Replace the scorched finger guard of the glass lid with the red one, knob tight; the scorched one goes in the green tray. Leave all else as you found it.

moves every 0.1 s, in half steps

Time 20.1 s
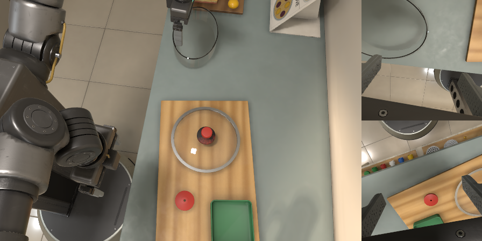C568 R461661293500600500525500597110e455577231 L505674402500600500475500403110e452582427

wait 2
L498500502500502500500
L497500505498504498500
L495500507496508499500
L494500510495512497500
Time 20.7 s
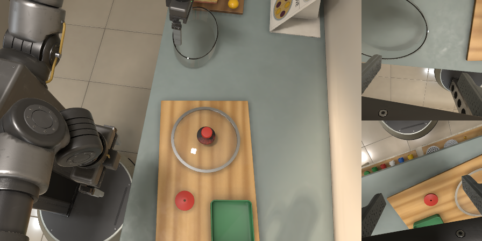C568 R461661293500600500525500597110e455577231 L505674403501600498472499404110e450583428

L494500510493514497500
L492502510493516495500
L491504512490522494500
L488508511488526492500e470536538
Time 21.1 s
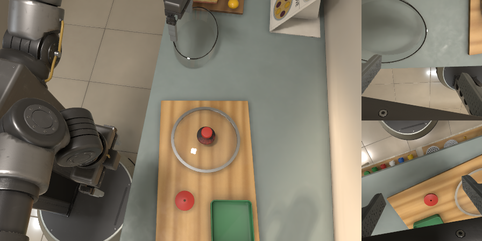C568 R461661293500600500525500597110e455577231 L503674405503600493460495409110e445586433

L490510509488528492500e472542539
L489512507488532491500e474544537
L490516502487538489500e472548537
L491518496485542487500e476556536
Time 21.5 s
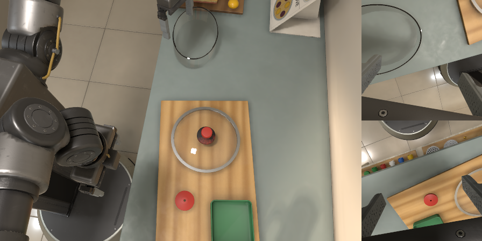C568 R461661293500600500525500597110e455577231 L501677406507598482439490422110e439596442

L493520489484546485500e479564536
L496524481484550483500e485570534
L498526472483556479500e491576531
L502524463482560475500e498578525
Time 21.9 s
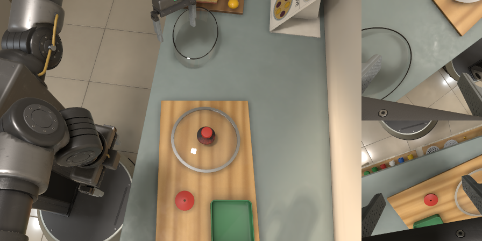C568 R461661293500600500525500597110e455577231 L500682402510594467414492450110e435610449

L507522451484564473500e509582521
L509520442485568469500e518580514
L513518433486572464500e528580508
L517510422485576460500e541578501
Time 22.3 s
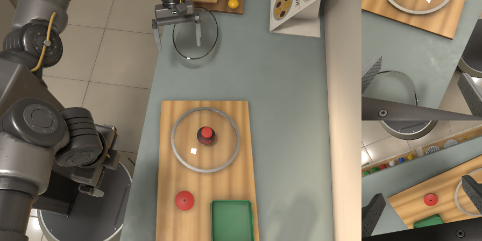C568 R461660293500600500525500597110e455577231 L502686391511587451401511497110e439627452

L518506416486578458500e551574490
L515500406487582452500e558568483
L514498398488586449500e570562474
L509498395488588449500e576544466
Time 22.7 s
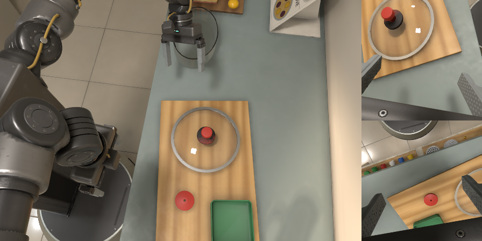C568 R461660293500600500525500597110e455577232 L506687372505579439424543549110e451642449

L503498388490592447500e584532456
L495498390490592447500e585518452
L491494391489594445500e585510443
L487492398491592445500e585496439
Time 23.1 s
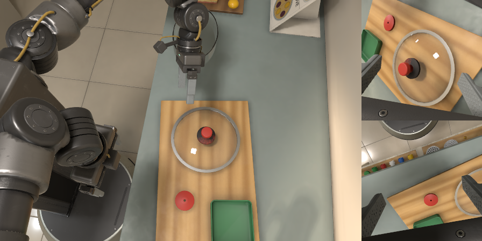C568 R461661293500600500525500597110e455577232 L506686349491575435491565576110e470647438

L482490404493592444500e585484433
L479488410494592446500e578470429
L479486419494590446500e570462429
L478488429496590448500e565454427
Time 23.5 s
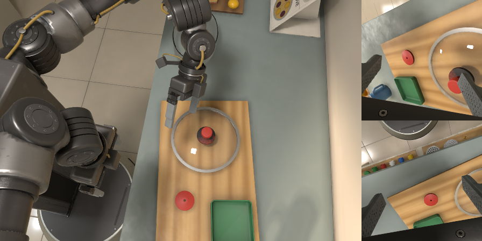C568 R461661293500600500525500597110e455577232 L502684330480579442562556554110e486641424

L478490439499588449500e557448425
L480490449501584452500e548440425
L482490459502582456500e537428430
L485490469505580458500e527424432
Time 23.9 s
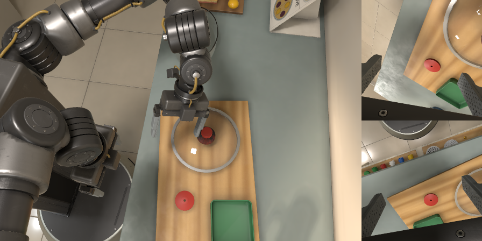C568 R461661293500600500525500597110e455577232 L498682319477587457596527503110e497629408

L488490476505576460500e519426430
L494492483508572465500e514430435
L497492488509566469500e507432441
L501492494512562471500e501432442
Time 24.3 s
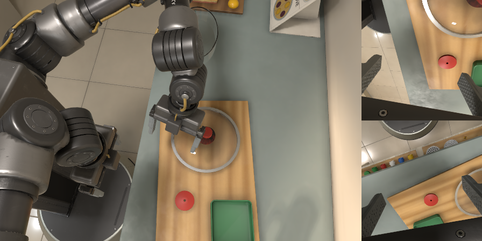C568 R461661293500600500525500597110e455577232 L497680315482595473588504453110e500614395

L502492500513558475500e496436448
L502490502514552478500e493440450
L505490503512546481500e490446457
L508490506512540483500e487450462
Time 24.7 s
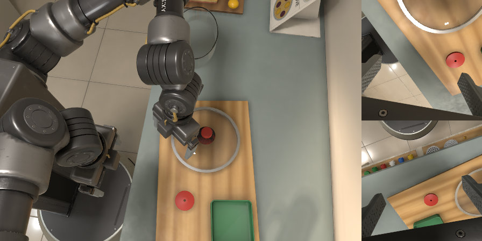C568 R461661293500600500525500597110e455577232 L497679315491599488564497423110e499601385

L508492508513534485500e487456468
L506492507512530489500e487464470
L505492505508524492500e490472476
L505492505506518492500e492478481
